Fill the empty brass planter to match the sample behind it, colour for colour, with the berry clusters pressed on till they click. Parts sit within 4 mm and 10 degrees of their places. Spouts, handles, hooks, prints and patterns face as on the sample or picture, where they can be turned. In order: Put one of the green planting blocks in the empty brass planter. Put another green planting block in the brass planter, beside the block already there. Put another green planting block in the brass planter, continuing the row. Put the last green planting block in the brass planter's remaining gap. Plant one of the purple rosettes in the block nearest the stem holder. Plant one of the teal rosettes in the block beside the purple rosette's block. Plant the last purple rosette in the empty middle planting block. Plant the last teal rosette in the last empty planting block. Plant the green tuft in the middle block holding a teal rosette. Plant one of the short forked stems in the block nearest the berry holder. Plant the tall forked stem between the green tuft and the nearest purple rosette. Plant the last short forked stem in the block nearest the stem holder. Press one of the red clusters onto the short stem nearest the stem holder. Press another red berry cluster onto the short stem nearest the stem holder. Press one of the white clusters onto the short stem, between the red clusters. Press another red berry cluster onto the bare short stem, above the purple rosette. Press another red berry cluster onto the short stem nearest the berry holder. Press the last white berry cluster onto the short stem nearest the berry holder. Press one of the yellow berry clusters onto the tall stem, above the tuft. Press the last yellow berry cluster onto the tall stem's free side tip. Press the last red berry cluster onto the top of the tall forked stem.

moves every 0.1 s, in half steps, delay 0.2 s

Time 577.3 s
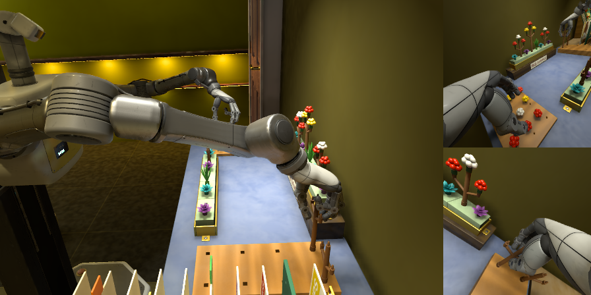C525 R549613399500600499600500499019t516533634i525568636m507569635r489544571e440538374 L498619576491591459409509540062t512488634i525411636m507410635r489456571e396595627

Ri500494500m500495500
Rt501504500i500494500m500495500
Rt501504500i500494500m500495500
Rt500499500i500498500m500497500
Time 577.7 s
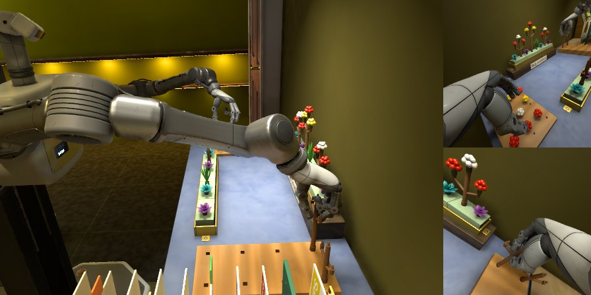C525 R549613399500600499600500499007t516537634i525561636m507561635r489544571e440537374 L498619576491591459409509540062t512488634i525411636m507410635r489456571e396595627

Rt500504499i499497499m500499499r500500499
Rt501506498i499498498r500500497
Rt501508498i500497499m500498499
Rm500497499r500500497
